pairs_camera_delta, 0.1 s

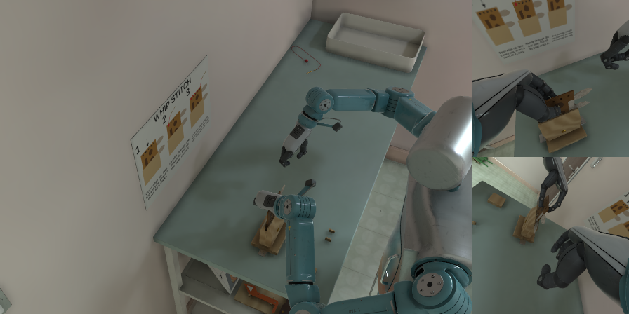R 184 16 1606, 0 68 73, -78 46 -43, 20, tips 17 22 107, 17 71 108, 6 44 74. L 109 146 1488, 19 30 93, 91 29 -28, 16, tips 15 -31 124, 21 -62 125, 4 -62 125. Base. Camera 1339, 0 -69 -72

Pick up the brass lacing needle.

R: position x=+0 y=+0 z=+0 grip=-1 thumb thumb_x=+0 thumb_y=-1 thumb_z=+0 index index_x=+0 index_y=+0 index_z=+0 middle middle_x=+0 middle_y=+0 middle_z=-1 | L: position x=-3 y=-13 z=-22 grip=+1 thumb thumb_x=+0 thumb_y=+0 thumb_z=+0 index index_x=+0 index_y=-1 index_z=+0 middle middle_x=+0 middle_y=+0 middle_z=+0 | base forward=+0 left=+0 turn_left=+0.0
